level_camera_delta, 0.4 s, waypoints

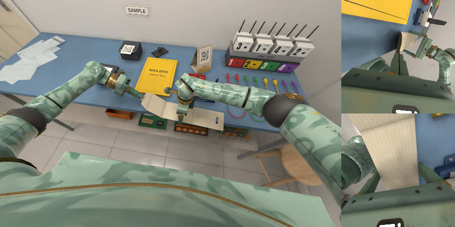R 61 554 319, 0 100 2, 24 -2 97, 103. L -149 486 371, 82 54 -20, 53 -84 -13, 1. Base. Camera 1364, 0 87 49, 100 0 0

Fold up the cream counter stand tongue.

R500501500500500500497 L498505500503500509499 B500500500
